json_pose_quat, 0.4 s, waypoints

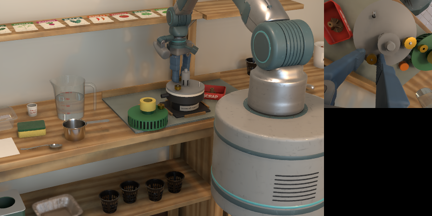R 686 156 117, 1 1 -100, -58 81 0, 33. Base. Camera -1252 514 867, 90 -14 -41, -15 -99 2
{"arm": {"position": [0.686, 0.156, 0.117], "rotation": [0.004, -0.306, 0.952, 0.002], "gripper": 0.033}, "base": [0.000, 0.000, 0.000]}

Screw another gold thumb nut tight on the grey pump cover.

{"arm": {"position": [0.680, 0.145, 0.117], "rotation": [0.002, -0.696, 0.718, 0.003]}, "base": [0.000, 0.000, 0.001]}
